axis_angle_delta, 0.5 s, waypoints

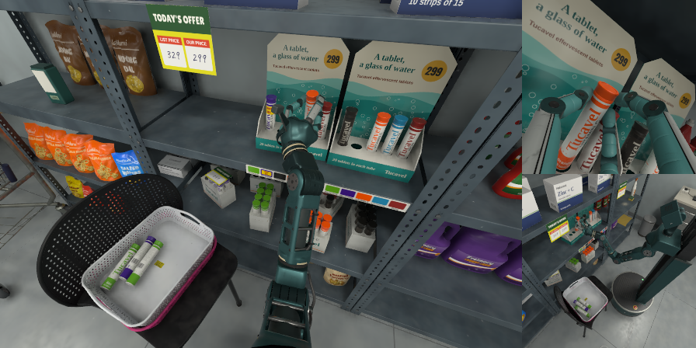R 709 -38 575, 88 -34 34, -36 -93 -1, 26, tips 0 -33 158, 15 8 154, -12 7 152. Base. Head 9 43. Camera 112 13 851, 73 12 -68, 16 -99 0

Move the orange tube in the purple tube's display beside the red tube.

position: 0.0 0.0 -0.8; gripper: 1.2; thumb: 0.0 0.8 -0.2; index: 0.0 0.0 0.0; middle: 0.3 -0.2 -0.1
